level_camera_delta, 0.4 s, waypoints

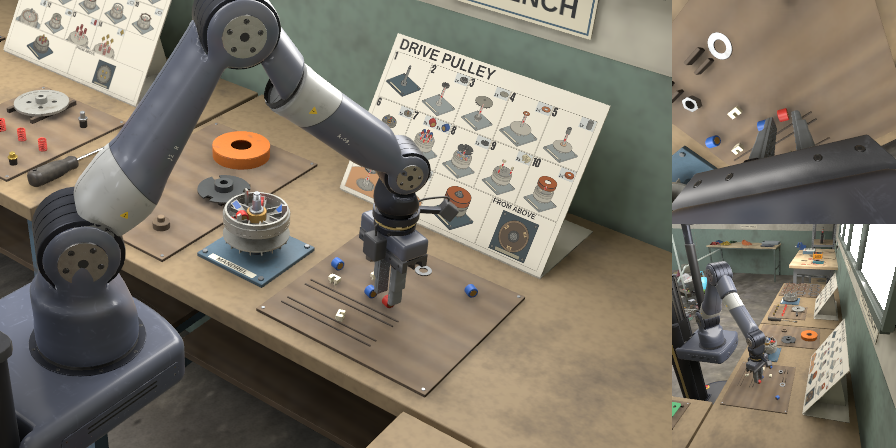R 127 969 1312, -1 100 0, 55 0 -83, 25. Base. Camera 1000, 3 54 84, 100 -5 0

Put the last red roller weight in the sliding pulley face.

R500505500500500500484 B500500500
